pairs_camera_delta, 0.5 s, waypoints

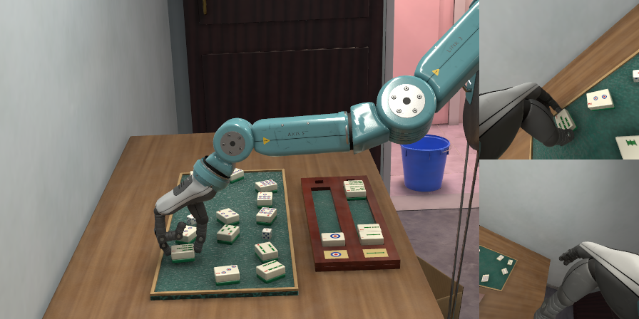R 152 -533 1522, 5 94 35, -93 -8 35, 96, tips 15 -12 123, 21 106 124, 4 106 125. L -103 154 1302, 5 94 34, 99 -8 8, 23, tips 15 -19 124, 15 -70 126, 7 -43 74. Base. Camera 1424, -5 -94 -35

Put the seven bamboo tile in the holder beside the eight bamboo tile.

R: position x=+0 y=+0 z=+0 | L: position x=+60 y=-47 z=+23 rotation rx=-0.1 ry=+1.0 rz=+0.5 grip=-16 thumb thumb_x=+1 thumb_y=-15 thumb_z=-2 index index_x=+2 index_y=+14 index_z=-4 middle middle_x=+0 middle_y=+0 middle_z=-5 | base forward=+0 left=+0 turn_left=+0.0
